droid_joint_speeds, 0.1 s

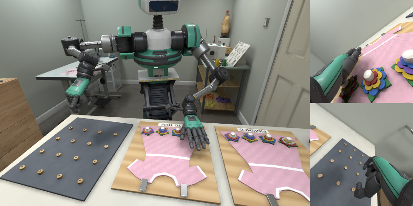R joints 95 91 -93 125 -129 68 -111, 463 -390 942, 2 0 -100, 89 -45 2, 28, tips 16 17 107, 16 77 108, 6 44 75, -10 40 66, -22 39 59. L joints 45 31 -68 93 -16 -49 77, 599 45 794, 48 -9 -87, -87 12 -49, 30, tips 55 -104 74, 27 -143 97, 4 -154 102, -18 -145 97, -39 -121 87. Torso joints 247. Base. Camera 1083 -152 1264, -89 10 -45, 13 99 -3

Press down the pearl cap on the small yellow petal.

[0.00, -0.02, 0.00, -0.01, 0.00, 0.01, 0.00, 0.70, 0.000, 0.000, 0.000, 0.000, 0.000, 0.000, 0.000, 0.000, 0.000, 0.000, 0.000, 0.000, 0.000, 0.000, 0.000, -0.06, -0.07, 0.01, -0.17, -0.13, 0.11, 0.08, 0.69, 0.000, 0.000, 0.000, 0.000, 0.000, 0.000, 0.000, 0.000, 0.000, 0.000, 0.000, 0.000, 0.000, 0.000, 0.000, 0.000, 0.000, 0.000, 0.00]
